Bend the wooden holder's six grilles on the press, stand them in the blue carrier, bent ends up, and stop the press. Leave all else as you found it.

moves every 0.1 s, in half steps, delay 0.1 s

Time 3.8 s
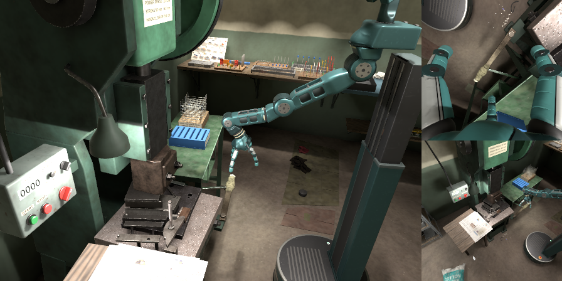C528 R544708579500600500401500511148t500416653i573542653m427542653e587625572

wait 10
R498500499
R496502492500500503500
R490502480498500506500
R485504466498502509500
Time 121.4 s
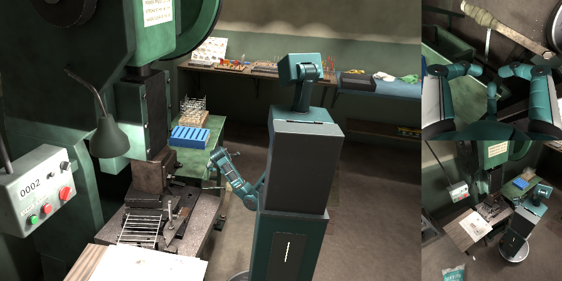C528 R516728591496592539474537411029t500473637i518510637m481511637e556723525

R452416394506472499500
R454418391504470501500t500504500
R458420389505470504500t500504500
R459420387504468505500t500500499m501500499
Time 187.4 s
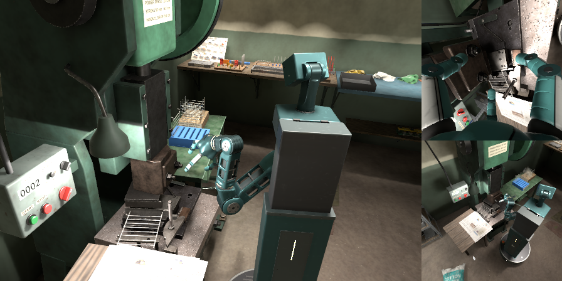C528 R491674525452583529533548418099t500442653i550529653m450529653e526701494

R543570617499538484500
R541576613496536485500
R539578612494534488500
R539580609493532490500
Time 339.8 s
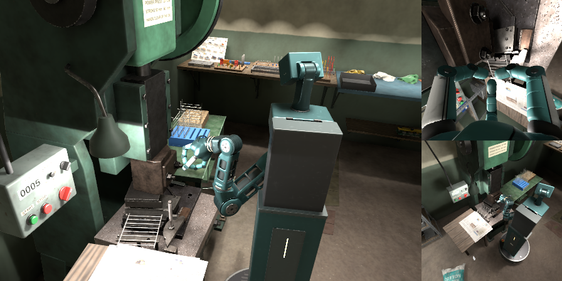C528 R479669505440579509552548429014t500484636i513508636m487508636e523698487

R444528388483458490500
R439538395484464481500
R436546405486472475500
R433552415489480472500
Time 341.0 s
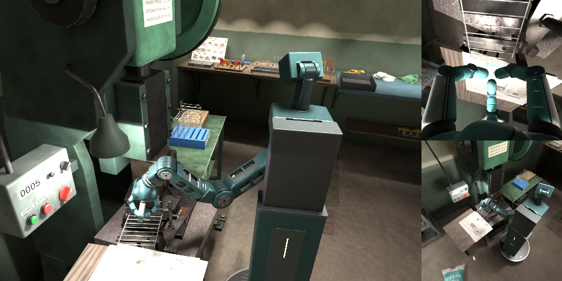C528 R440701465485597483588506454015t500484636i513508636m487508636e514685485

R467582575518510483500
R477574570515508486500
R487558555510504493500
R495542534505502496500
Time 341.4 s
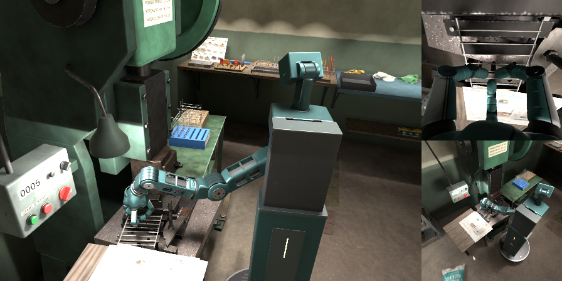C528 R433718480499600496586499449015t500484636i513508636m487508636e510680490

R500532517
R501522508
R500514503
R499508502
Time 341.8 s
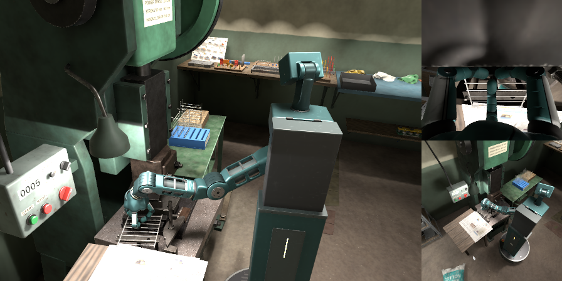C528 R433725484500600499585499448015t500484636i513508636m487508636e510681492

hold
R502504501
hold
Rm499501501
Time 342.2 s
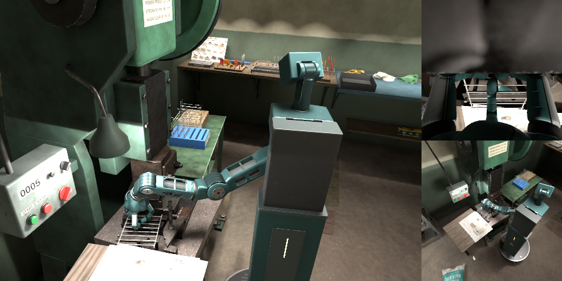C528 R433726485500600498585499448014t500484636i513508636m487508636e510682492

hold
Rm498501502
hold
Rt500505500i496498500m503498501
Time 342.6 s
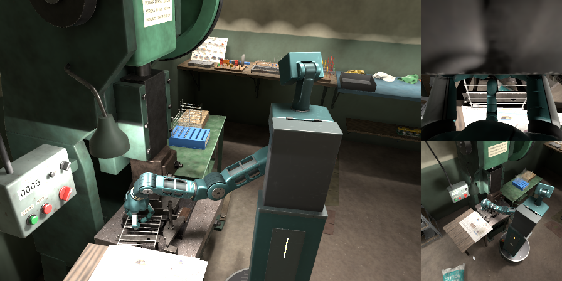C528 R433726485500600498585499448014t500484636i513508636m487508635e510682492

hold
Rt500505500i496498500m504498501
Rt500504500i496498500m504498500
Rt500504500i496498500m504498500
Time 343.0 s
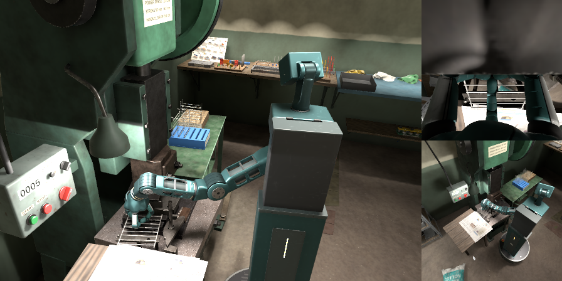C528 R433726485500600498585499448006t500489636i510506636m490506636e510682492

Rt500504500i496498500m500500501
Rt500505500i496497500
Rt500502498i497498497m504498497
Rt500502497i496498496m505497496
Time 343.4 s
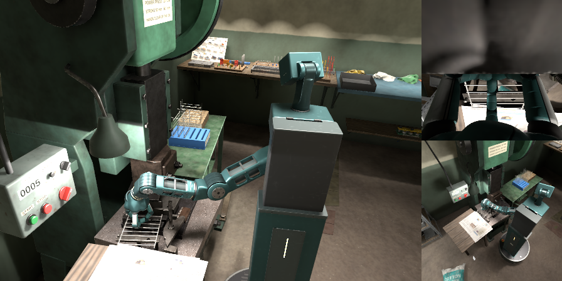C528 R433725485500600499585499448001t500492637i507504638m491505637e510682492

Rt500504497i494497495m507496496
R501500498
R501492498
R500484497
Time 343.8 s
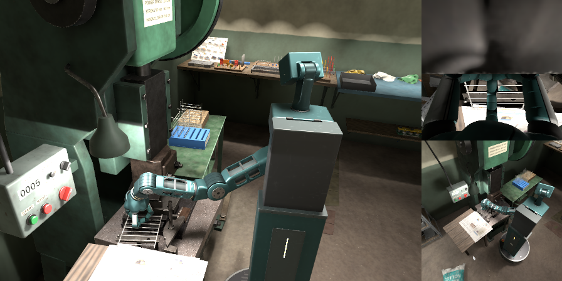C528 R433726485500600499585499448001t500492637i508504637m491505637e510682492

R499474494
R501468488
R500466480
R500470477
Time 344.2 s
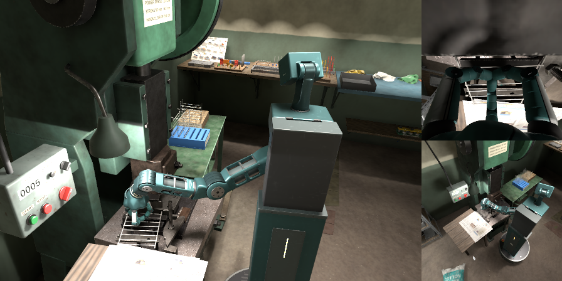C528 R433721483500600499585499448001t500492637i508504637m491505637e510680491

R500476480
R500482487
hold
hold
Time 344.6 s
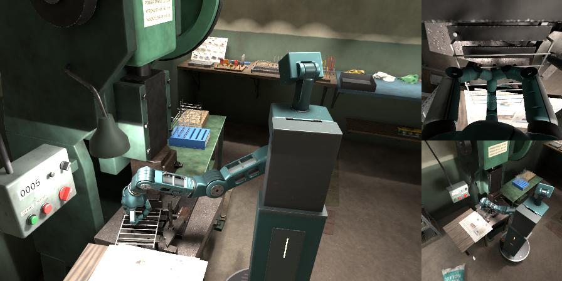C528 R433716479500600499585499448001t500492637i508504637m491505637e509676489

hold
hold
hold
hold
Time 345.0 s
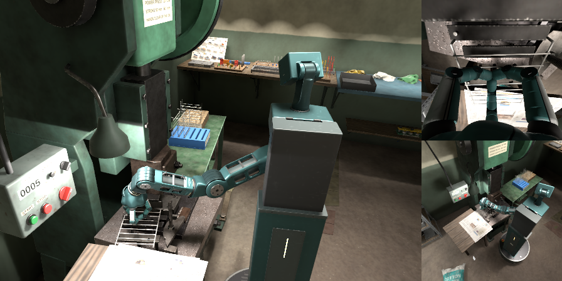C528 R433716479500600499585499448001t500492637i508504637m491505637e509676489

hold
hold
hold
hold
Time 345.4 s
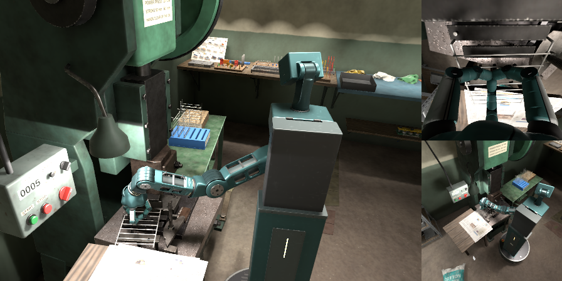C528 R433716479500600499585499448001t500492637i508504637m491505637e509676489

R500488487492502504500
R500474473482504507500
R506454452467506510500
R512438437455510514500
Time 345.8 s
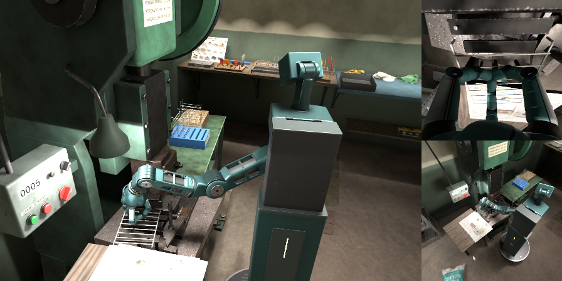C528 R432713476497600493585498447001t500492637i508504637m491505637e509677489

R526428435446512512500
R538424439444512508500
R550424450442512504500
R560426460440510500500
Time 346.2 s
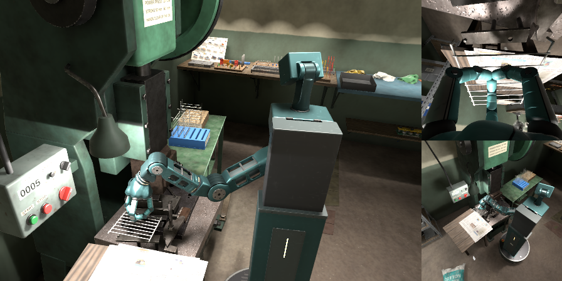C528 R437698461486589458581486443001t500492637i508504637m491505637e511682491

R570430473441510496500
R577434480439510495500
R581440485440508493500
R586450492440508490500
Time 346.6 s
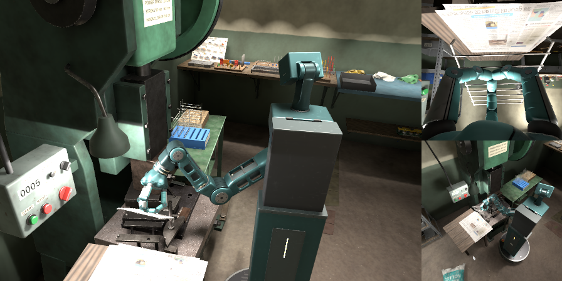C528 R449684454481567428577464447001t500492637i508504637m491505637e515691496

R589462494437508488500
R593472499436508485500
R596480502436506482500
R596484505436506479500
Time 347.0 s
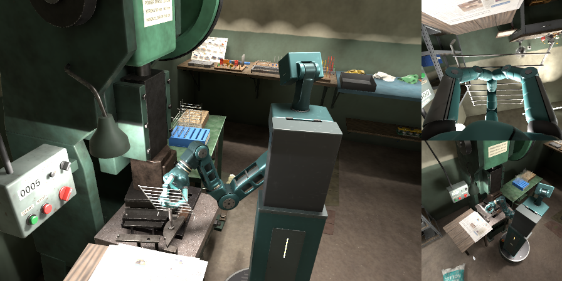C528 R471672451478525406569436467001t500492637i508504637m491505637e525705504

R594484508438504476500
R587484510445502477500
R566488509459502482500
R542492507474500488500
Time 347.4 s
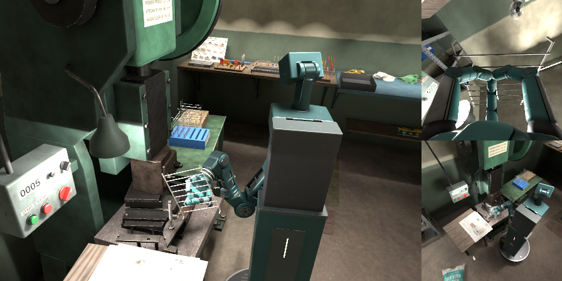C528 R491667452475486404557418497001t500492637i508504637m491505637e545720509

R520496503486500495500
hold
hold
R500500500500498500500
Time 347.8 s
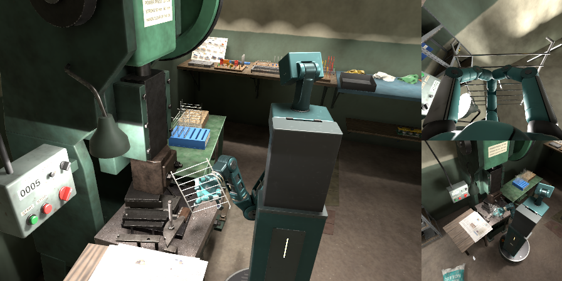C528 R497666453472475407552415507001t500492637i508504637m491505637e553723510

R500500500
hold
hold
hold
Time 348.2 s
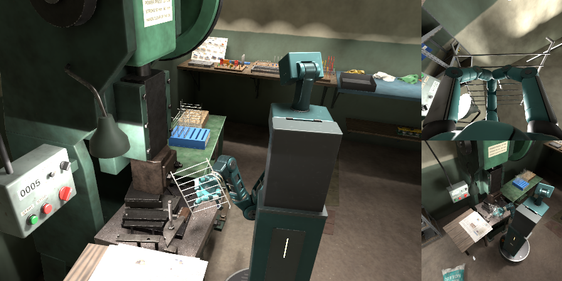C528 R497666453473475407552415508001t500492637i508504637m491505637e553723510

hold
hold
hold
hold
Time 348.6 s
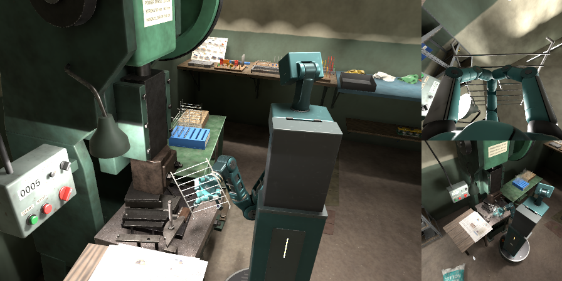C528 R497666453473475407552415508001t500492637i508504637m491505637e553723510

hold
hold
hold
B501500500
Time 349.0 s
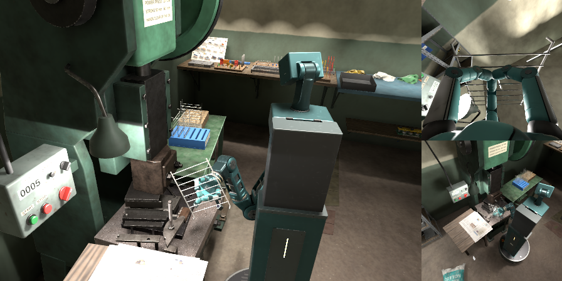C528 R497666453473475407552415508001t500492637i508504637m491505637e553723510

B505500500
B512500500
B519500500
B526500501
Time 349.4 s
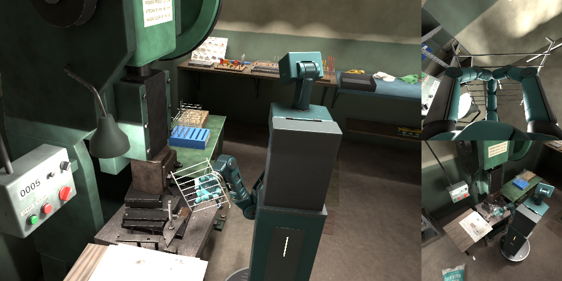C528 R497666455473475407552415507001t500492637i508504637m491505637e553723512

B533500501
B540500501
B545500500
B551500500
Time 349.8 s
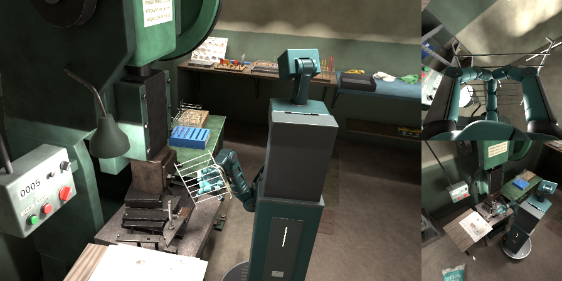C528 R499666469473475407552415508001t500492637i508504637m491505637e555723526

B555500501
B560500501
B563500501
B566500501
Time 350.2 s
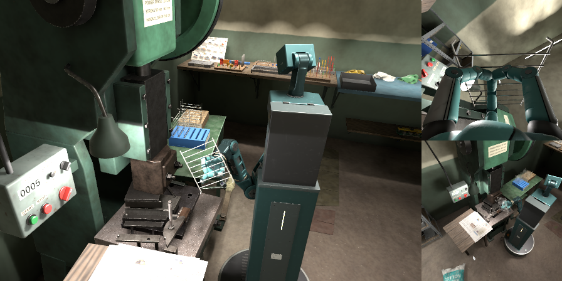C528 R502666492474475407552415508001t500492637i508504637m491505637e558723550

B569500501
B571500500
B572500500
B572500501
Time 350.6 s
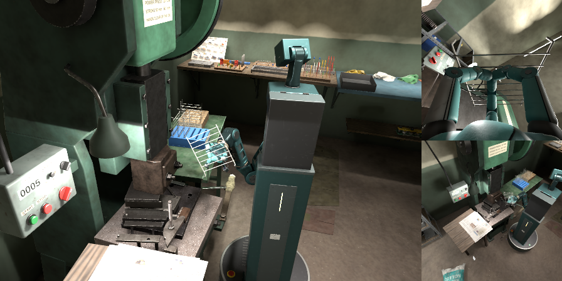C528 R506666522474475407552415508001t500492637i508504637m491505637e562723579

B572500501
B571500501
B569500501
B566500501
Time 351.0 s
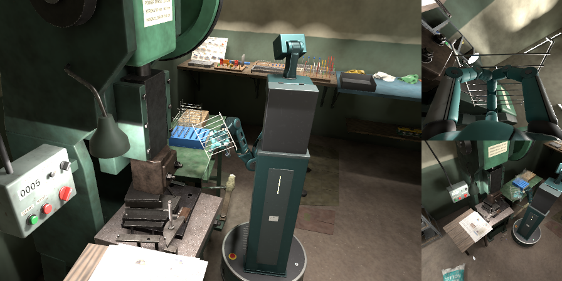C528 R510666553474475407552415508001t500492637i508504637m491505637e566723610

B563500500
B560500500
B555500501
B550500501
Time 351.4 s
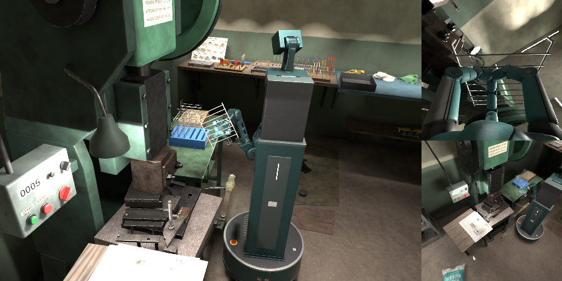C528 R513666581474475407552415508001t500492637i508504637m491505637e569723638

B545500501
B539500500
B532500500
B526500500
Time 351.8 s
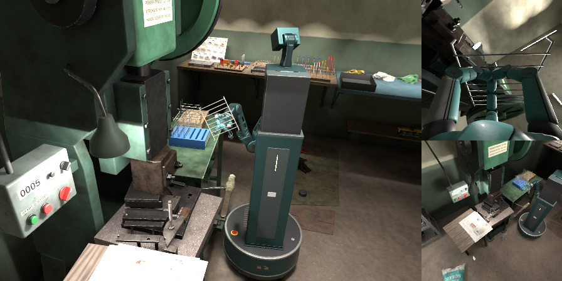C528 R516666601474475407552415508001t500492637i508504637m491505637e571723658

B519500500
B512500500
B505500500
hold
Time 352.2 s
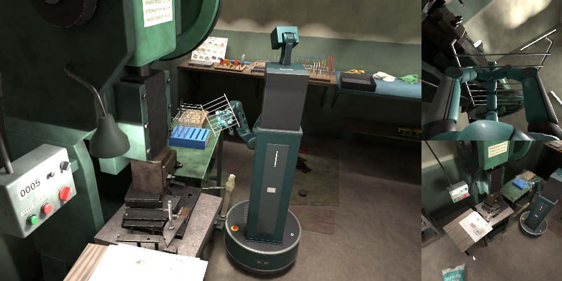C528 R517666610474475407552415508001t500492637i508504637m491505637e572723667

hold
hold
hold
hold
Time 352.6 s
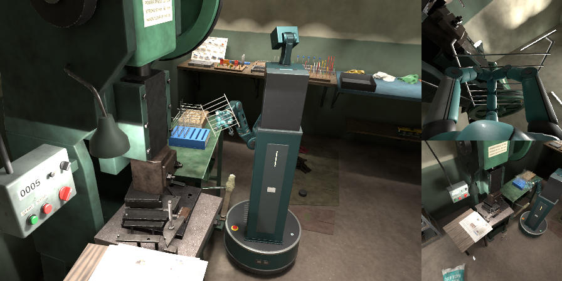C528 R517666609474475407552415508001t500492637i508504637m491505637e572723667

hold
hold
R495500506493504492500
R485500516484508485500
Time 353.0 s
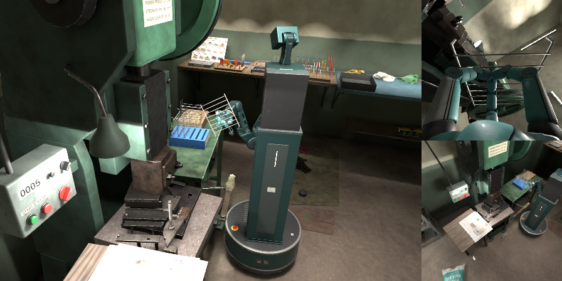C528 R517666609474475407552415508001t500492637i508504637m491505637e572723667

R476498529470514473500
R467498540459520462500
R462500551451522456500
R461502556445522454500
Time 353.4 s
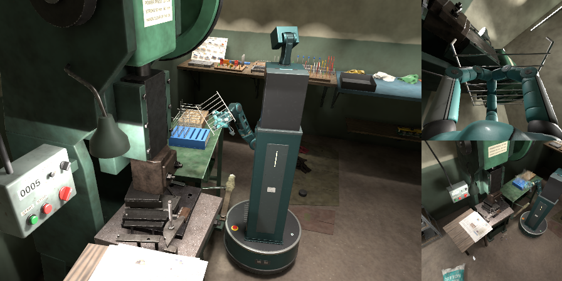C528 R511665616459463417536409522001t500492637i508504637m491505637e578725669

R460506557445522454500
R460508560444522455500
R463510562442520457500
R465512564441520456500
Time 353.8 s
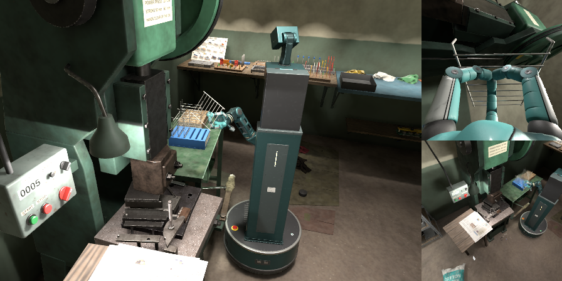C528 R502666629432452444512418556001t500492637i508504637m491505637e588728670

R465514566440520457500
R469518569439518462500
R470520570438518463500
R472522571438518463500
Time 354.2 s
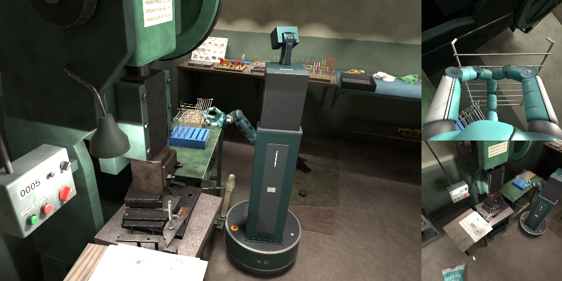C528 R494669645412458476501449586001t500492637i507504637m491505637e594729670

R475526571435516467500
R475528571434516468500
R478532573434516468500
R481534573433514473500
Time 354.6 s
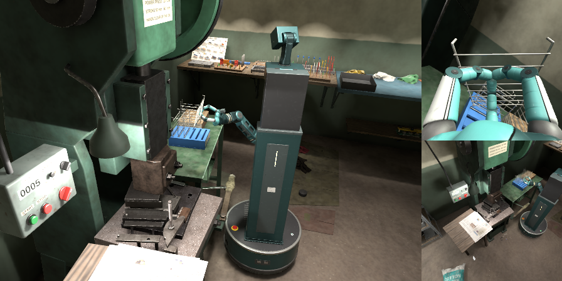C528 R488675661402478504505495600001t500492637i507504637m491505637e596729670

R482536571436514475500
R484534565441514479500
R489526549455510484500
R494520531470506490500
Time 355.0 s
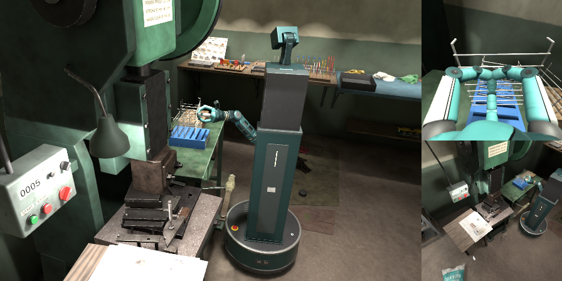C528 R484684677402503518518539590001t500492637i507504637m491505637e595729671

R498510513486504495500
R500502503
hold
hold
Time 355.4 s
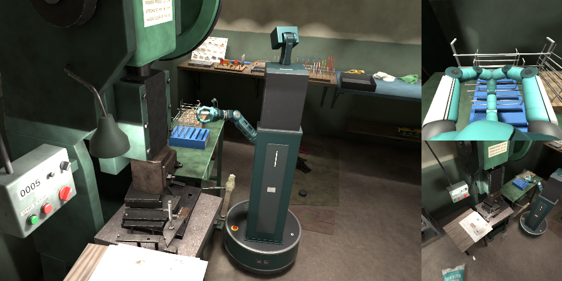C528 R483687681403510520523551583001t500492637i507504637m491505637e595729671

hold
hold
hold
R488502503
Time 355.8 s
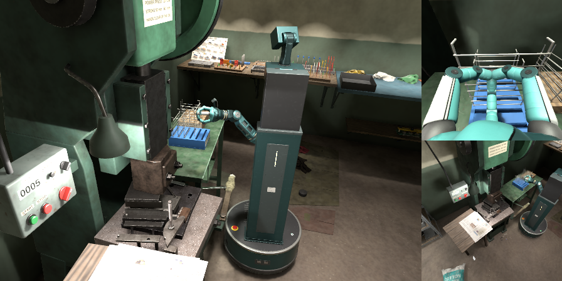C528 R483686681403510520523550583001t500492637i507504637m491505637e595729671

R474504508
R466508512499500502500
R466512512
R480518507
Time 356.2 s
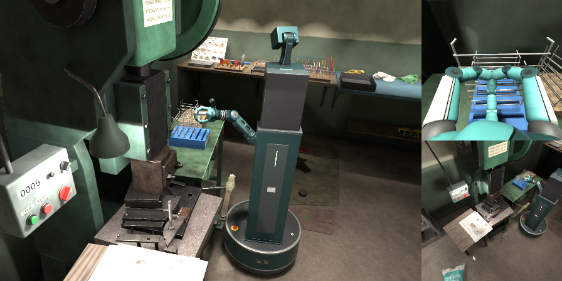C528 R479687682403510520523550583001t500492637i507504637m491505637e591728672

R494522501
R501526498
R503530500
R502534501
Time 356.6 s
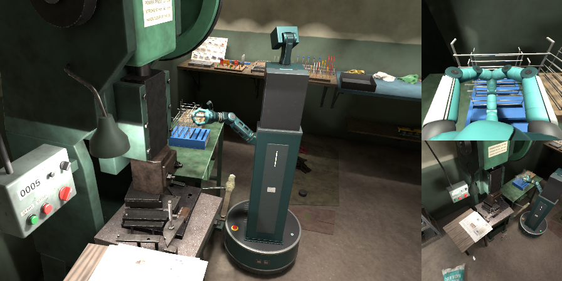C528 R476692684403510520522551583001t500492637i507504637m491505637e591728672

R499540502
R500546500
R500544500
R500530500
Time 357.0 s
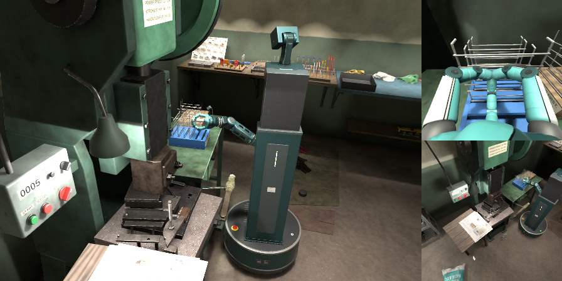C528 R476701684403510520522551583001t500492637i508504637m491505637e595729671

R500518500
hold
hold
hold
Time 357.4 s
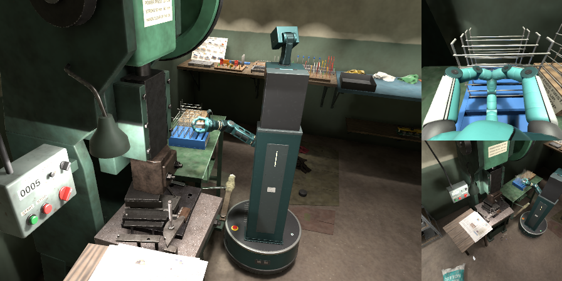C528 R476705684403509520522551583001t500492637i508504637m491505637e597729671

hold
hold
hold
hold
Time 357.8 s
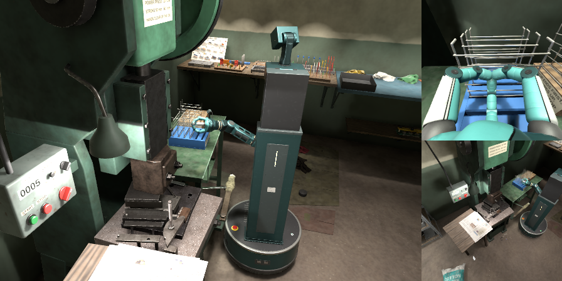C528 R476705684403510520522551583001t500492637i508504637m491505637e597729671

hold
hold
hold
hold
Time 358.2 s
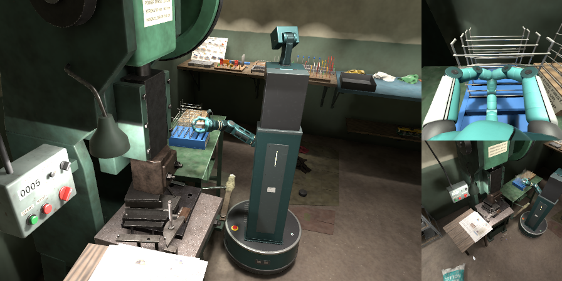C528 R476705684403510520522551583001t500492637i508504637m491505637e597729671

hold
hold
R500502500t500502498i496498497m504498497
Rt500497499i501501498m500500498
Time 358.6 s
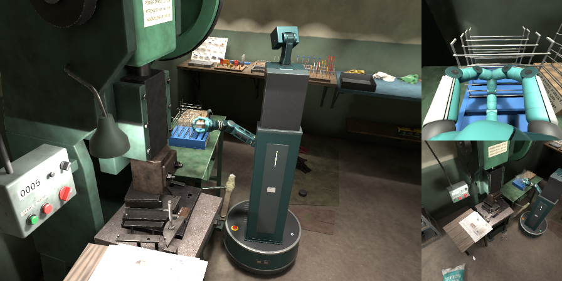C528 R476705684403510520522551583001t500492637i508504637m491505637e597729671

Rt500492500i505503499m496503500
Rt500492500i506504499m495503500
Rt500493500i506503500
Rt500496500i505503500
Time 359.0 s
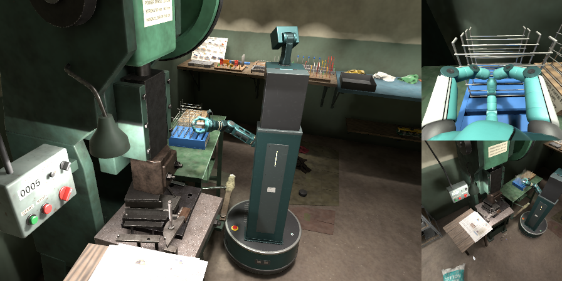C528 R476705684403510520522551583010t500486637i511506637m488507636e597729671

hold
Rt500501500i501501500
R504498498i499499500
R507498498
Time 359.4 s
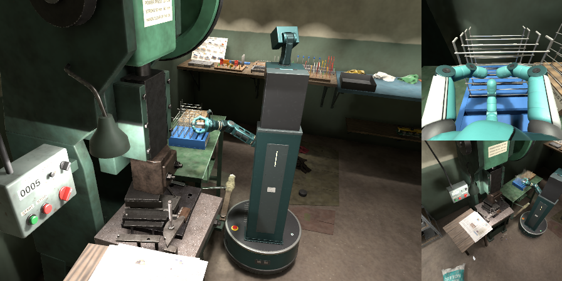C528 R476705684403510520523551583018t500483636i516509637m486508637e597729671

R518496496
R532492494502500501500
R542484491509500504500
R543472492521498508500
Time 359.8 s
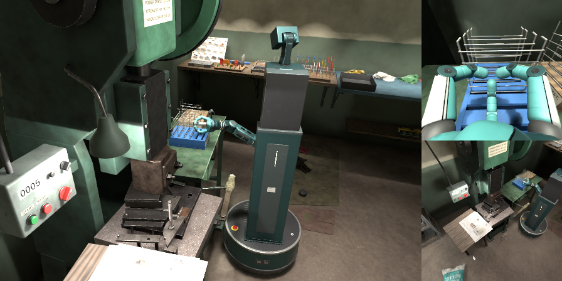C528 R480705683403509521522550583016t500484636i514508637m486508637e601729670

R535458496539496514500
R524446501557496520500
R513438502566496525500
R509436504570496527500
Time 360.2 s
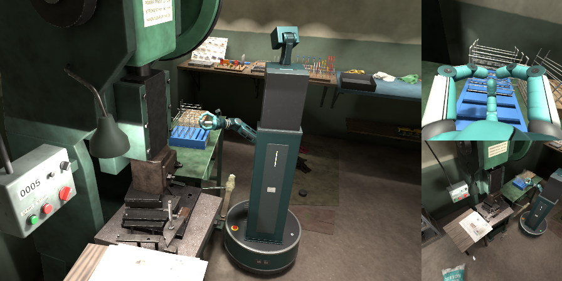C528 R487697682402497519517533593016t500484636i514508637m486508637e605729669

R505438506570496530500
R502438507570494530500
R497444508570494530500
R493448510570494530500
